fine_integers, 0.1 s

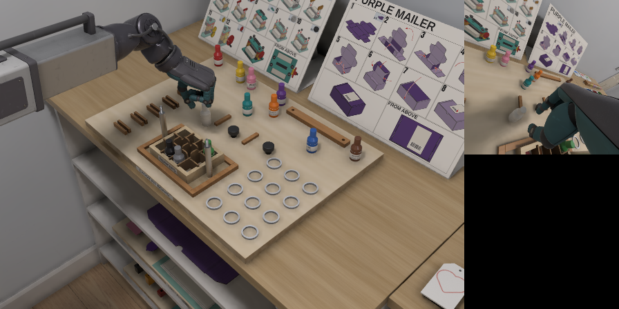R 722 250 107, -2 -1 -100, 93 -38 -1, 4, tips 21 29 123, 21 66 123, 5 29 74, -9 31 82, -18 33 72. Base. Camera 372 -724 868, 30 68 -67, 91 -42 -3
72161,25002,10660,-26057,-17503,259,395,2073,2856,12285,2067,6622,12325,513,2879,7423,-876,3108,8159,-1821,3312,7216,0,0,0

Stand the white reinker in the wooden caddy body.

74157,26977,10132,-26262,-17309,154,333,2063,2876,12282,2066,6644,12315,513,2859,7487,-896,3119,8129,-1831,3305,7242,-5,2,0
